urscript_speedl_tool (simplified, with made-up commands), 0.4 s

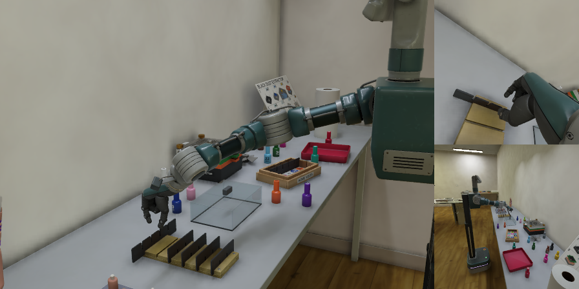R -180 519 1090, -7 100 6, -80 -10 59, 14, tips 15 27 124, 15 69 126, 7 43 74, -10 41 66, -22 39 59. Base. Camera 1488, 0 27 96, 100 2 0

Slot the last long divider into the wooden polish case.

speedl(in_tool([0.002, -0.003, 0.020, 0.00, 0.00, -0.02]), a=5)
rq_move(230)
set_thumb([0.000, 0.012, 0.003])
set_index([0.000, -0.011, -0.001])
set_middle([0.000, 0.000, 0.000])
set_ring([0.000, 0.000, 0.000])
set_little([0.000, 0.000, 0.000])
set_base([0.000, 0.000, 0.000])
